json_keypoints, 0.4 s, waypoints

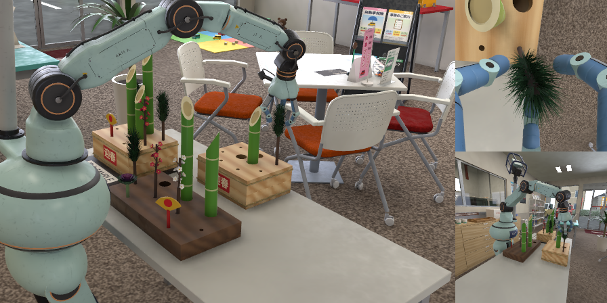R 665 -129 265, 13 21 -97, 93 -36 5, 49, tips 0 -33 146, 28 17 146, -28 16 146. Base. Camera -543 -1326 862, 59 71 -39, 78 -63 4
{"arm": {"points": [649.6, -154.0, 381.0, 632.9, -116.2, 263.2, 697.5, -141.3, 266.4], "thumb": [0.0, -32.6, 146.2], "index": [28.4, 16.6, 146.0], "middle": [-28.2, 16.5, 146.4]}, "base": [0.0, 0.0, 0.000]}

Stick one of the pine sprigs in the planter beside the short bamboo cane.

{"arm": {"points": [649.5, -154.0, 351.0, 639.5, -118.7, 233.5, 691.0, -138.8, 236.1], "thumb": [0.0, -17.5, 141.5], "index": [9.5, 6.5, 139.0], "middle": [-8.9, 4.9, 138.7]}, "base": [-0.8, 0.0, 0.000]}
